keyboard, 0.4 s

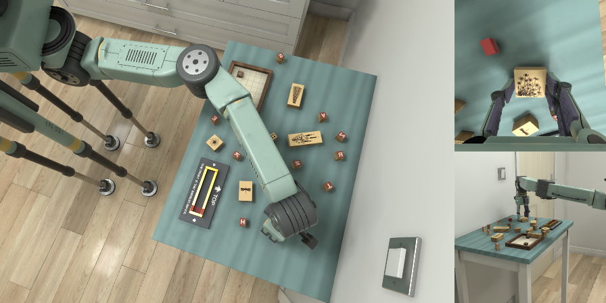R 89 799 50, 0 100 0, -66 0 -75, 55. Base. Camera 832, -6 95 30, 100 6 0

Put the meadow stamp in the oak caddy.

> a1 r25 w6 e1 x9
